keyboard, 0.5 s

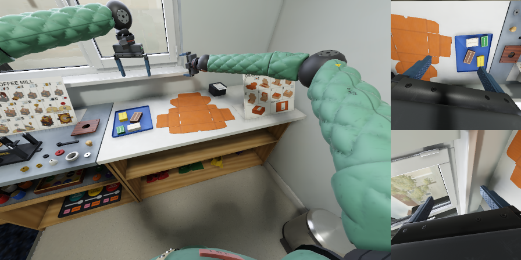R -79 278 941, -66 25 70, 17 97 -19, 110. L -284 229 644, 0 100 0, -100 0 -6, 110. Base. Camera 1346, 0 68 73, 100 0 0

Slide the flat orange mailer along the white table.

R> d4 f58 w16 k41 e24 j27
